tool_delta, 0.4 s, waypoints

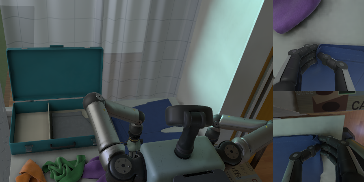R 565 1304 1138, 0 100 0, 28 0 -96, 0, tips 0 -3 137, 23 10 143, 0 13 144, -23 10 143. L 138 1304 1124, 1 100 0, -28 0 96, 1, tips 0 5 139, 23 -11 144, 0 -13 144, -23 -11 144. Base. Camera 1320, 8 59 80, 99 -13 0

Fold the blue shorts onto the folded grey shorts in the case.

R499496502500500501500t500508499i500494500m500490499r500494500 L501504502500500500499t500502502i500501501m500504501r500502500 B500500500
